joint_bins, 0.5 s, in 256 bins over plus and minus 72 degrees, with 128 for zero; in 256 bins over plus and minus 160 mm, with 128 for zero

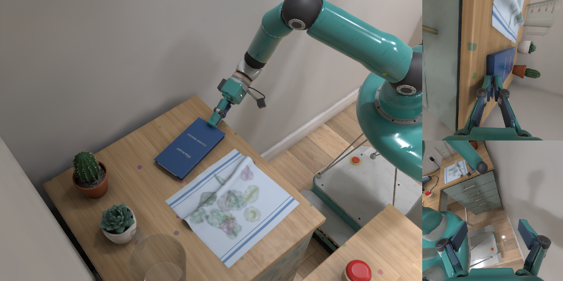R joints -12 13 113 38 51 95, 424 -13 269, 5 76 -64, 96 -22 -19, 96. L joints 30 45 108 77 -75 -112, 380 587 22, -20 87 -46, -10 45 89, 6. Torso joints 527. Camera -254 1082 1012, 47 -36 -80, -62 -78 -1

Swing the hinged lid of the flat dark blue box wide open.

128 128 128 128 128 128 255 139 117 160 85 130 143 0 128
